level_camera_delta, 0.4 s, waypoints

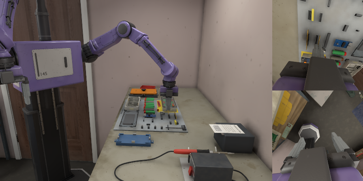R -417 210 588, 0 100 0, -70 0 -72, 94. L 176 378 992, 0 100 0, -100 0 8, 0. Base. Camera 439, 0 27 96, 100 1 0

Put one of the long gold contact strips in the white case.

R499500500500500500500 L377480599500500500499 B500500500
